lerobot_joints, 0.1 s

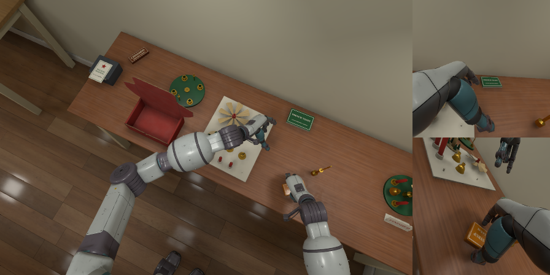R joints 66 46 -59 96 51 -51 -3, 769 -192 822, 15 -14 -98, 71 71 1, 51, tips 21 9 153, 21 107 154, 9 54 93. L joints 65 27 -44 88 35 -51 72, 890 26 943, 18 -65 -74, -96 -26 0, 72, tips 22 5 153, 21 -121 155, 8 -54 93. Torso joints 494. Base. Camera 435 67 2057, 24 16 -96, 56 -83 0
{"right_j1.pos": 66.4, "right_j2.pos": 45.7, "right_j3.pos": -58.9, "right_j4.pos": 96.3, "right_j5.pos": 50.6, "right_j6.pos": -51.5, "right_j7.pos": -3.2, "right_grip.pos": 43, "right_thumb_x.pos": 21.3, "right_thumb_y.pos": 9.3, "right_thumb_z.pos": 153.1, "right_index_x.pos": 20.9, "right_index_y.pos": 106.8, "right_index_z.pos": 154.3, "right_middle_x.pos": 8.9, "right_middle_y.pos": 54.4, "right_middle_z.pos": 92.8, "left_j1.pos": 65.3, "left_j2.pos": 26.8, "left_j3.pos": -44.3, "left_j4.pos": 87.7, "left_j5.pos": 35.2, "left_j6.pos": -51.5, "left_j7.pos": 71.8, "left_grip.pos": 61, "left_thumb_x.pos": 21.7, "left_thumb_y.pos": 5.0, "left_thumb_z.pos": 153.3, "left_index_x.pos": 21.5, "left_index_y.pos": -120.8, "left_index_z.pos": 154.9, "left_middle_x.pos": 8.1, "left_middle_y.pos": -54.4, "left_middle_z.pos": 92.6, "t1.pos": 494.5, "forward.pos": 0.0, "left.pos": 0.0, "turn_left.pos": 0.0}

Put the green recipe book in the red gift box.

{"right_j1.pos": 66.4, "right_j2.pos": 45.6, "right_j3.pos": -58.9, "right_j4.pos": 96.2, "right_j5.pos": 50.6, "right_j6.pos": -51.5, "right_j7.pos": -3.3, "right_grip.pos": 41, "right_thumb_x.pos": 21.3, "right_thumb_y.pos": 11.3, "right_thumb_z.pos": 153.1, "right_index_x.pos": 21.0, "right_index_y.pos": 103.7, "right_index_z.pos": 154.3, "right_middle_x.pos": 8.7, "right_middle_y.pos": 54.4, "right_middle_z.pos": 93.1, "left_j1.pos": 65.3, "left_j2.pos": 26.8, "left_j3.pos": -44.3, "left_j4.pos": 87.7, "left_j5.pos": 35.3, "left_j6.pos": -51.5, "left_j7.pos": 71.7, "left_grip.pos": 61, "left_thumb_x.pos": 21.5, "left_thumb_y.pos": 4.8, "left_thumb_z.pos": 153.4, "left_index_x.pos": 21.5, "left_index_y.pos": -120.7, "left_index_z.pos": 155.0, "left_middle_x.pos": 8.1, "left_middle_y.pos": -53.8, "left_middle_z.pos": 93.2, "t1.pos": 494.5, "forward.pos": 0.0, "left.pos": 0.0, "turn_left.pos": 0.0}
